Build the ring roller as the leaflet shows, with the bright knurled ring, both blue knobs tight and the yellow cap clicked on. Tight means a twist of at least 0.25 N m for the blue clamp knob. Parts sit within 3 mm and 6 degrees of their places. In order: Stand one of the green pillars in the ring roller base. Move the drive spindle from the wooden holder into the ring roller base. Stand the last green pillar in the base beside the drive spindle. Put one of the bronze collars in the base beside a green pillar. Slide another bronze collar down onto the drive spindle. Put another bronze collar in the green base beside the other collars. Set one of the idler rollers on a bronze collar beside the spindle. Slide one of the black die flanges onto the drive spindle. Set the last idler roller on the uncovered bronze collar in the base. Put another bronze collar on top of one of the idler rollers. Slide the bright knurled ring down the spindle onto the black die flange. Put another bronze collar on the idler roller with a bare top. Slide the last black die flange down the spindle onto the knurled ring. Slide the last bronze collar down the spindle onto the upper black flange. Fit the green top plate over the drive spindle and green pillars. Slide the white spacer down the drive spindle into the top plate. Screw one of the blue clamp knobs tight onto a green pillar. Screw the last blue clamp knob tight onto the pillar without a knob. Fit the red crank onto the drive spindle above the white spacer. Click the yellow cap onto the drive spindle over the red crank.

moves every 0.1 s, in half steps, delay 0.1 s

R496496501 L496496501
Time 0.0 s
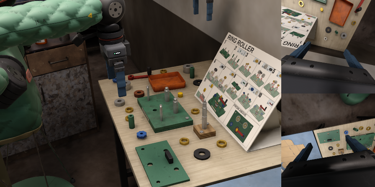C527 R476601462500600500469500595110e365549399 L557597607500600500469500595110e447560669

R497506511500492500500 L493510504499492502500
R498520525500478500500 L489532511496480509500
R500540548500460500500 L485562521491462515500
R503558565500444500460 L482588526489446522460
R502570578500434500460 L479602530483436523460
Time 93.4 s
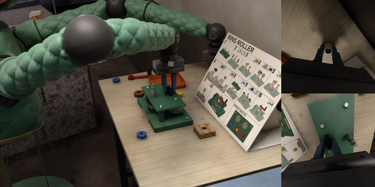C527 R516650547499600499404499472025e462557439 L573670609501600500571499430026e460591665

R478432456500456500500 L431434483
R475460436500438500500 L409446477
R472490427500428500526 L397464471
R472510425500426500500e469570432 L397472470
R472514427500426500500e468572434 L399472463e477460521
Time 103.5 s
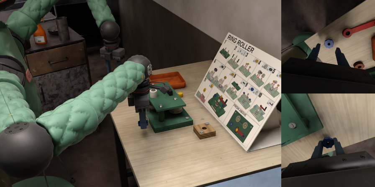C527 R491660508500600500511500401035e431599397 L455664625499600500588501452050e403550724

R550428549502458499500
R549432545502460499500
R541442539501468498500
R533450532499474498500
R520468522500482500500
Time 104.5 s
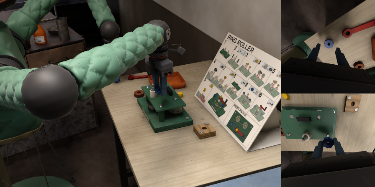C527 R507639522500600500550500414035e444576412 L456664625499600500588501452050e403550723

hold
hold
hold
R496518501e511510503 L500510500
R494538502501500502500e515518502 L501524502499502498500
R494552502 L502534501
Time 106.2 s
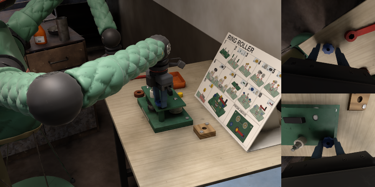C527 R506651522500600501542501409035e446580412 L456673625500600500587500452050e408554723

R496502501500614500500
R496502501500618500500e507484512
R496502499500618500500
R496502499500614500500
R496502499500616500500e508486514
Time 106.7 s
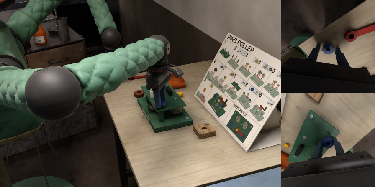C527 R506652522501600500447501415035e445577413 L456673625500600500587500452050e408554723

R496502499501618502500
R496502499501618502500
R494502500499618502500e508478514
R494502500499622502500
R494502500499622502500
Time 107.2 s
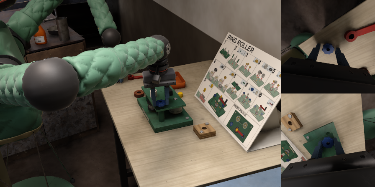C527 R506652522500600500400500501035e445572414 L456673625500600500587500452050e408554723

R494502500499620502500e507476517
R494502500499620502500
R492502500501622502500
R492502500501620502500e505472519
R492502502501622504500e507476519
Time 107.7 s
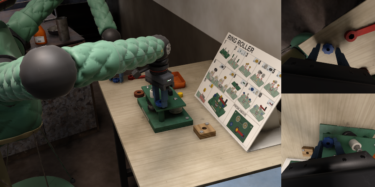C527 R506652522500600500452500588035e444566416 L456673625500600500587500451050e408554723

R492502502501620504500e507474519
R492502502501620502500e506470521
R492502502501622502500e504468524
R492502502501620502500
R494500502501622502500
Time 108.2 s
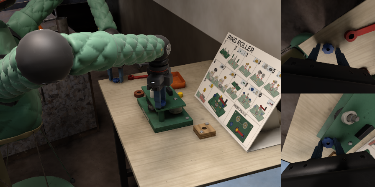C527 R506652522500600500553500585035e442558420 L456673625500600500587500451050e408554723

R495498503501620502500
R495496503502620501500
R495492503502620501500e499456533
R495492503501590502500e500466525
R495492503500548500500
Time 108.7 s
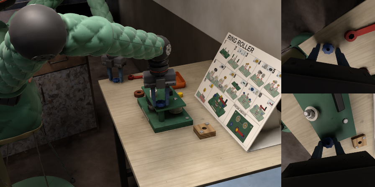C527 R506652522500600501600500496035e440547426 L456673625500600500587500451050e408554723

hold
hold
R495492503501500502510
R495494503501496502500
R495496503500486500500
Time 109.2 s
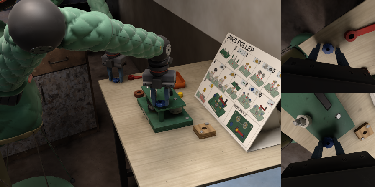C527 R506652522500600501597501476035e439544427 L456673625500600500587500451050e407554723

R495498503500448500500
R498500501500408500500
R499500498501386502500
R498498499501382502500
R496496501502382499500e521550484
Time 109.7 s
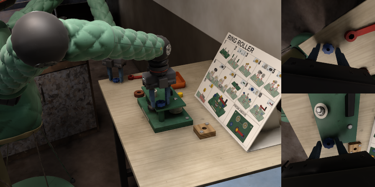C527 R506652522499600501592501540045e441551423 L456673625500600500587500452050e408554723

R497494503502380499500
R496496501500382500500
R498496501499380498500
R498498499500380500500e516536492
R498498499500380500500
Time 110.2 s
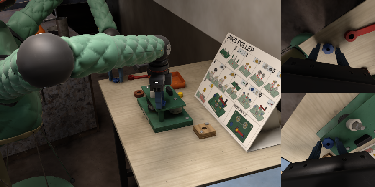C527 R506652522499600500511500599045e443561418 L456673625500600500587500451050e408554723

R498498499500378500500
R496496501502380499500
R497496503500382500500e514526496
R498498501500382500500
R498498501500382500500
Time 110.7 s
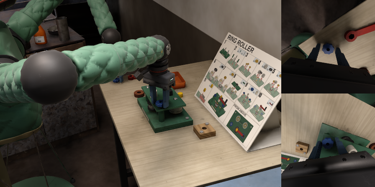C527 R506652522499600499418500557045e444569415 L456673625500600500587500452050e408554723

R498496501502382499500
R498496501501380498500e510520499
R498496501499382498500
R498498501500380500500e513518501
R499496502500380500500
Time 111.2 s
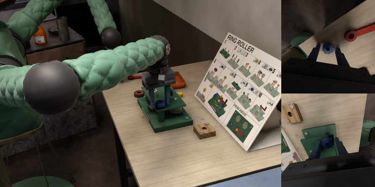C527 R506652522500600500409500458045e445574413 L456673625500600500587500452050e408554723

R499496502500382500500
R499496502499388498460e511514501
R498496501502422499460
R498498499502468499460
R498498499500528500464
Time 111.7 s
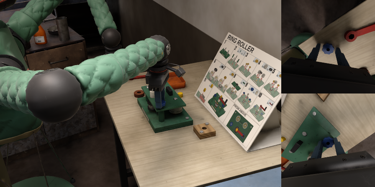C527 R506652522500600501472501404036e446578412 L456673625500600500587500452050e408554723

R498498499498582501500
R496498499498612501500e507482512
R496498499498620501500
R496498499498618501500
R496498499498620501500e506478513
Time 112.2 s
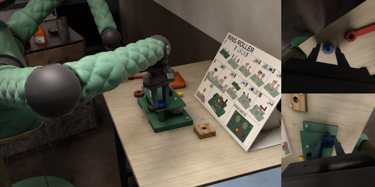C527 R506652522500600500414500449035e445576413 L456673625500600500587500452050e408554723

R496498499498618501500
R494498500499622502500
R494498500499620502500e506476515
R494498500499620502500
R494498500499618502500
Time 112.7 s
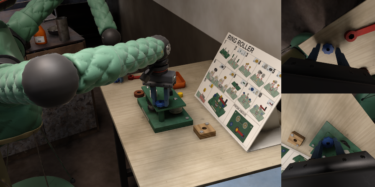C527 R506652522500600500412500547035e444571415 L456673625500600500587500452050e408554723

R492498500499620502500e507474517
R492498500501620502500e506478515
R492498500501620502500e505474517
R492498500501618502500e503470520
R492498502501620502500e504470522
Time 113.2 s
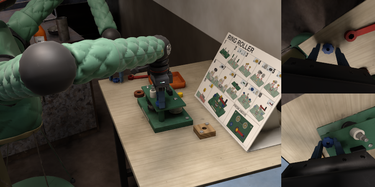C527 R506652522500600500495500600035e444565417 L456673625500600500587500451050e408553723

R492498502501618502500e504468522
R492498502501620502500e504466524
R492498502501624502500e503462526
R493498504501624502500e501458527
R495498503501624502500
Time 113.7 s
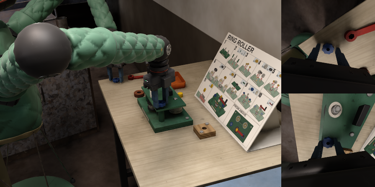C527 R506652522500600500584500554035e442556421 L456673625500600500587500451050e408554723

R495498503501624502500
R495498503501612502500
R495498503501572502500
R495498503501530502500
hold
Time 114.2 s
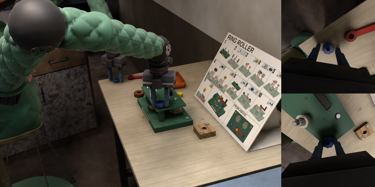C527 R506652522500600500596500473035e440544428 L456673625500600500587500452050e408554723

hold
R498496501500500500500
hold
hold
hold
R498496501500500500500
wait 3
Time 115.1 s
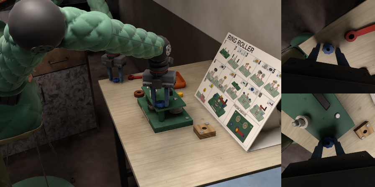C527 R506652522500600500596500473035e439544428 L456673625500600500587500452050e408554723

R496498501500498500510
R495498503502488499500
R495498503502450501500
R495498503501408502500
R494498502500386500500
R495498503502380501500
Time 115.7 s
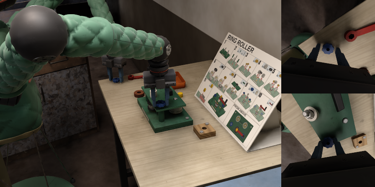C527 R506652522500600500599500515035e440548425 L456673625500600500587500452050e408554723

R494498502502378501500
R496496501500380500500e521546486
R496496501500380500500
R498498501500378500500
R498498499500382500500
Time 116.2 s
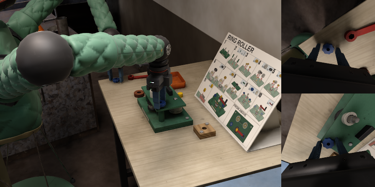C527 R506652522499600500535500594045e443560419 L456673625500600500587500452050e408554723

R498496499500380500500e515532494
R496496501500382500500
R498498501502382499500
R498496501502378499500
R498498501500380500500e514526496
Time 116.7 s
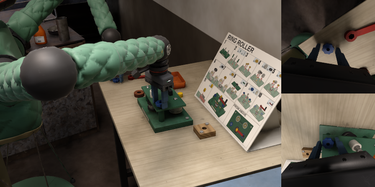C527 R506652522499600500436499577045e444567416 L456673625500600500587500451050e408554723

R498496501499380498500
R498498501499380498500
R498496501500380500500
R499496502500380500500e513518501
R498496501500380500500
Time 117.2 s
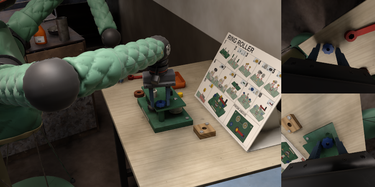C527 R506652522500600499402500482045e445573414 L456673625500600500587500452050e408554723

R498498501502382499500
R498496501502384499500e509516502
R499496502499390498460
R499496502499424498460
R497496503500466500460
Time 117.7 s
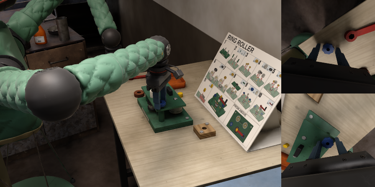C527 R506652522500600500463500407045e445578412 L456673625500600500587500452050e408554723

R496498499500530500463
R496498499500582500500e506494507
R496498499500610500500
R496498499500616500500
R496498499500616500500e507482512
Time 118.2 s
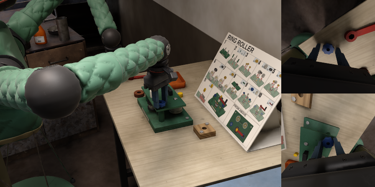C527 R506652522501600500424500435035e445577413 L456673625500600500587500452050e407554723

R494498500499618502500
R494498500499618502500
R494498500498616501500e506480513
R494498500499616502500
R494498500501618502500
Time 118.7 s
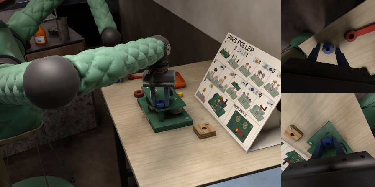C527 R506652522500600500405500530035e445572414 L456673625500600500587500452050e408554723

R494498500501620502500e504474515
R494498500499620502500
R494498500499620502500e507476517
R494498500501620502500
R494498500501622502500
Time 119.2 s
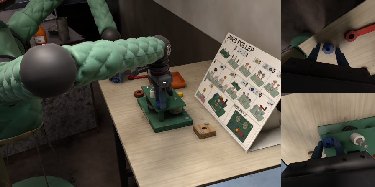C527 R506652522500600500477500597035e444566416 L456673625500600500587500451050e408554723

R494498502501624502500
R494498502501622502500e504468522
R494498502501626502500
R494498502501624502500
R494498502501622502500e503462528
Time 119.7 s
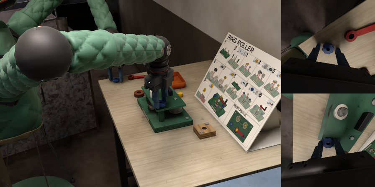C527 R506652522500600501574500567035e442558420 L456673625500600500587500451050e408554723

R494498502499626502500
R494498502499624502500
R494498502501606502500
R494498502501560502500
R494498502501524502500
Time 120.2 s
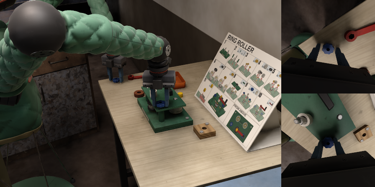C527 R506652522500600501597500475035e440546426 L456673625500600500587500451050e408554723

hold
hold
R498496501500500500500
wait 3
R496496501500496500510
R494496502501486502500
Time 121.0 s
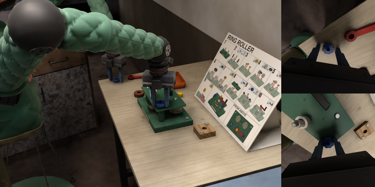C527 R506652522500600501596500472035e439545427 L456673625500600500587500452050e408554723

R495498503501448502500
R496498501500410500500
R498498501500386500500
R498496501500382500500
R496498501500382500500e521546484
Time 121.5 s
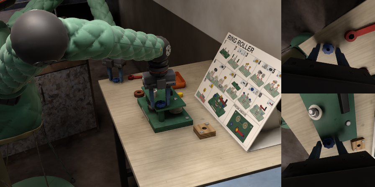C527 R506652522499600501597501526045e441551423 L456673625500600500587500452050e408554723

R496496501500378500500
R496496499500380500500
R498496501502382499500
R496498501500382500500e516534492
R498498501500378500500
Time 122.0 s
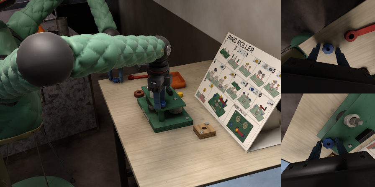C527 R506652522499600500526500597045e443561418 L456673625500600500587500451050e408554723

R498498501500380500500
R498496501502382499500
R496496501502382499500e512526497
R498496499499380498500
R498496501499378498500
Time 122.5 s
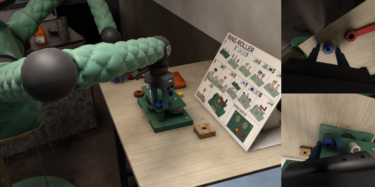C527 R506652522499600500429499570045e444569415 L456673625500600500587500452050e408554723

R498496501500380500500e513520501
R498498501500382500500
R498498501500382500500
R498496501500378500500e513518501
R499496502502380499500
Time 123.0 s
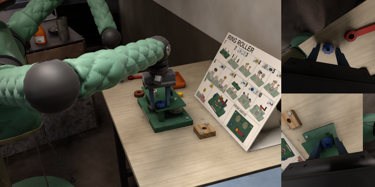C527 R506653522500600500404500472045e445574414 L456673625500600500587500452050e408554723

R499498502502384499500
R499498502501388498460
R498496501499424498460
R498496501500468500460
R496496499500528500464e508500506
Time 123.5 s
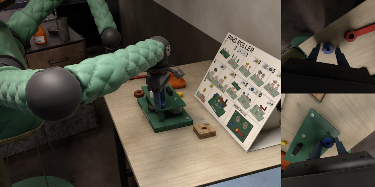C527 R506653522500600501466501406036e445578412 L456673625500600500587500452050e408554723

R496496499500580500500
R496496499498610501500e507486511
R496496499498618501500
R496496499498620501500
R496496499498620501500e508480514
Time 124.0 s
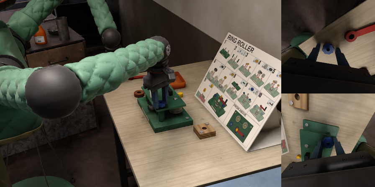C527 R506653522501600500418501443036e445576413 L456673625500600500587500452050e408554723

R494496500499618502500
R494496500499618502500
R494496500499618502500
R494496500499618502500e508478516
R494496500499618502500
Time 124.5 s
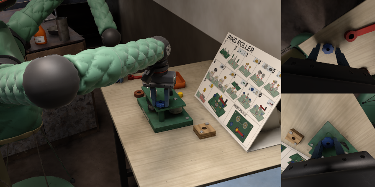C527 R506653522500600500409500541036e445570415 L456673625500600500587500451050e408554723

R492496500501620502500
R492496500501624502500e505474517
R492496500501624502500e505474517
R492496502501624502500e505472519
R492496502501622502500e504468522
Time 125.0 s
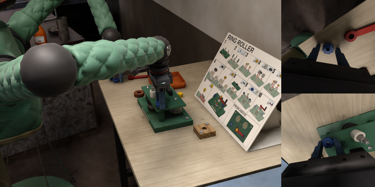C527 R506653522500600500490500600036e444565417 L456673625500600500587500452050e408553723

R492496502501624502500e504468524
R492496502501624502500
R492496502501622502500
R494496502501624502500
R494496502501626502500
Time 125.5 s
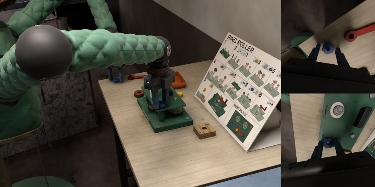C527 R506653522500600500582500558036e442556421 L456673625500600500587500451050e408554723

R495496503501622502500e503456534
R495496503501602502500
R494496502501556502500
hold
hold
